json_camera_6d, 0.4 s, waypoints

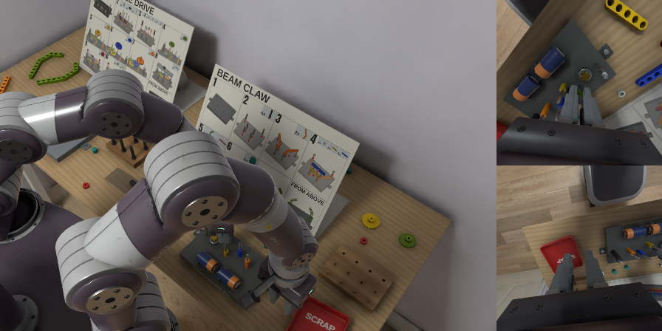R 67 261 912, -1 63 78, -77 -50 40, 23. L -54 164 1112, -1 63 78, 6 -77 63, 10. Base. Camera 1029, 0 -63 -78
{"right": {"position": [0.067, 0.261, 0.912], "rotation": [-0.643, 0.589, -0.490, -0.766, -0.505, 0.399], "gripper": 0.023}, "left": {"position": [-0.054, 0.164, 1.112], "rotation": [-0.998, -0.051, 0.030, 0.059, -0.774, 0.630], "gripper": 0.010}, "base": [0.000, 0.000, 0.000]}

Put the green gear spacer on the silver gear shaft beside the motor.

{"right": {"position": [0.067, 0.260, 0.912], "rotation": [-0.643, 0.589, -0.489, -0.766, -0.504, 0.400], "gripper": 0.023}, "left": {"position": [-0.055, 0.169, 1.120], "rotation": [-0.998, -0.050, 0.031, 0.058, -0.774, 0.630], "gripper": 0.000}, "base": [0.000, 0.000, 0.000]}
